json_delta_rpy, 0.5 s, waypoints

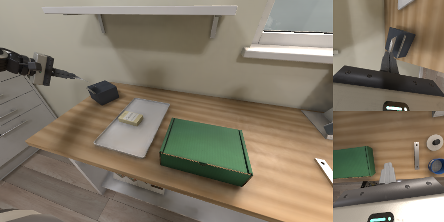R 407 -229 214, 37 8 -93, 20 -98 0, 0. L 479 618 170, 79 -28 -54, -51 18 -84, 0. Base. Head 20 39. Camera 120 30 402, 73 27 -62, 35 -94 0

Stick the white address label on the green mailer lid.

{"right": {"position": {"x": 0.2, "y": -0.2, "z": 0.3}, "rotation": {"roll": -0.2, "pitch": 0.0, "yaw": 0.4}, "grip": 0.03}, "left": {"position": {"x": -6.1, "y": 2.0, "z": 12.0}, "rotation": {"roll": 0.0, "pitch": -0.3, "yaw": 0.0}}, "base": {"forward": -0.4, "left": 0.0, "turn_left": 0.0}, "head": {"pan": -0.6, "tilt": -0.3}}
